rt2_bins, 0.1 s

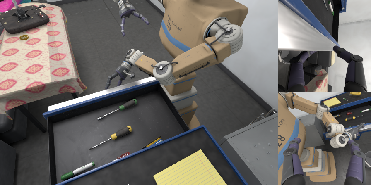R 295 -103 281, -8 89 -44, 95 -6 -29, 126, tips 0 -74 146, 0 74 147. L 524 91 70, 78 50 -36, 36 11 93, 42, tips 0 31 145, 0 -28 146. Camera 589 681 727, -24 -59 -77, -93 38 0

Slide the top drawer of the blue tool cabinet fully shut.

0 128 128 128 128 128 128 0 128 128 128 128 128 128 128 129 128 128 128 129 192 128 128 128 128 128 128
